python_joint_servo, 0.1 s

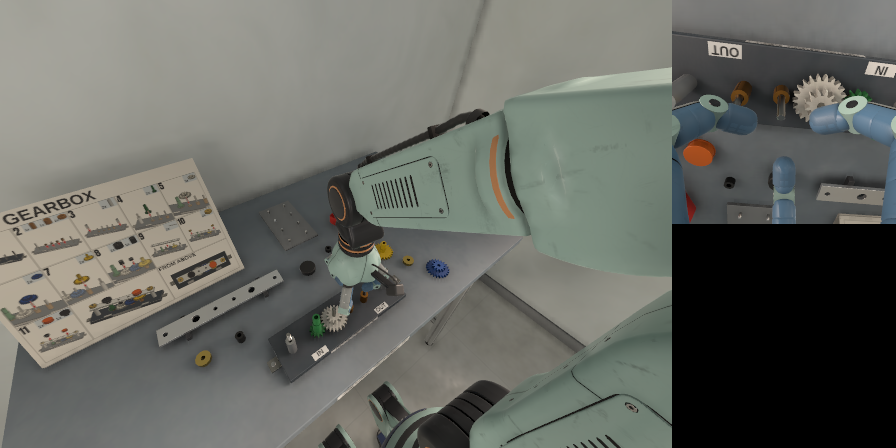R joints 9 -16 135 3 51 -76, 255 -36 97, 0 1 -100, 41 91 1, 42, tips 0 -30 132, 25 14 132, -25 15 132. Torso joints 165. Base. Camera 46 161 569, 58 -43 -69, -60 -80 0
arm.servo_j([0.151, -0.288, 2.349, 0.048, 0.887, -1.332])
arm.gripper.move(0.042)
arm.move_thumb(0.000, -0.030, 0.132)
arm.move_index(0.025, 0.014, 0.132)
arm.move_middle(-0.025, 0.015, 0.132)
torso.move(0.165)
base.move(0.000, 0.000, 0.000)

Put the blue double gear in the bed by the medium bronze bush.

arm.servo_j([0.356, -0.268, 2.331, 0.086, 0.901, -1.566])
arm.move_thumb(0.000, -0.030, 0.133)
arm.move_index(0.025, 0.015, 0.133)
